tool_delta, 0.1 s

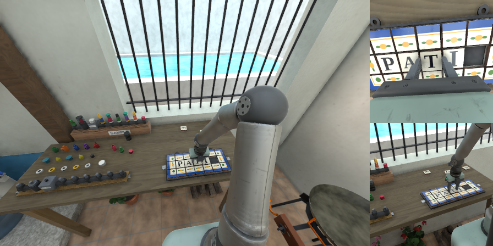R 80 671 459, -2 99 15, 99 0 15, 49. Camera 703, 0 63 78, 100 0 0

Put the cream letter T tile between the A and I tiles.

R501500501500500500489
